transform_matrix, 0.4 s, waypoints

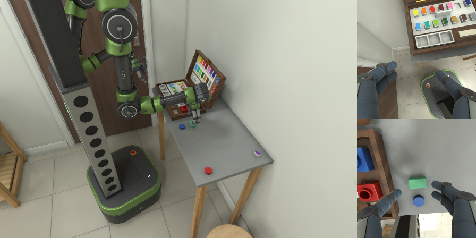R 390 -290 860, 0 0 -100, -25 -97 0, 61, tips 0 -40 146, 12 39 147, -12 38 147. L 333 154 912, 48 -13 -87, -47 -88 -12, 78, tips 0 48 145, 12 -47 147, -12 -47 146. Base. Camera -208 -986 1700, 43 59 -68, 82 -57 2
right matrix: 0.968 -0.251 -0.003 0.390 -0.251 -0.968 -0.001 -0.290 -0.003 0.002 -1.000 0.860; gripper: 0.061; thumb: 0.000 -0.040 0.146; index: 0.012 0.039 0.147; middle: -0.012 0.038 0.147
left matrix: 0.744 -0.467 0.478 0.333 -0.463 -0.876 -0.135 0.154 0.482 -0.121 -0.868 0.912; gripper: 0.078; thumb: 0.000 0.048 0.145; index: 0.012 -0.047 0.147; middle: -0.012 -0.047 0.146
base: 0.000 0.000 0.000

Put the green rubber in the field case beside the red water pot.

right matrix: 0.966 -0.259 0.005 0.391 -0.259 -0.966 0.000 -0.293 0.005 -0.001 -1.000 0.827; gripper: 0.056; thumb: 0.000 -0.036 0.146; index: 0.012 0.035 0.147; middle: -0.012 0.034 0.147
left gripper: 0.079
